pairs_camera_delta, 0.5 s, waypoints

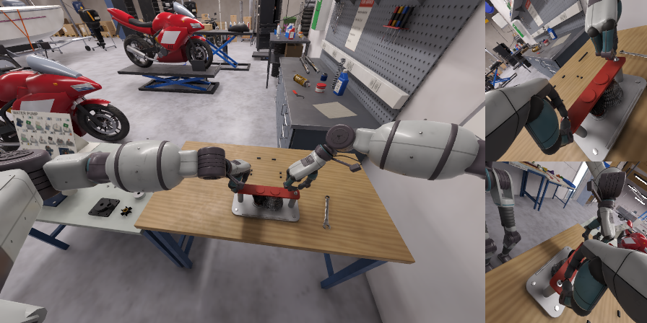R 217 110 658, 1 72 70, -99 10 -10, 0, tips 24 42 134, 28 70 136, 9 56 78. L -9 102 685, 1 71 70, -52 60 -60, 1, tips 24 -42 134, 27 -69 136, 9 -56 78. Base. Camera 671, 0 -72 -70

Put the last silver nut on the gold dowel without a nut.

R: position x=+0 y=+11 z=+1 grip=-1 thumb thumb_x=+1 thumb_y=+6 thumb_z=-2 index index_x=+1 index_y=-5 index_z=-2 middle middle_x=+0 middle_y=+0 middle_z=+0 | L: position x=+0 y=+0 z=+0 grip=-1 thumb thumb_x=+1 thumb_y=-7 thumb_z=-4 index index_x=+1 index_y=+4 index_z=-2 middle middle_x=+0 middle_y=+0 middle_z=+0 | base forward=+0 left=+0 turn_left=+0.0
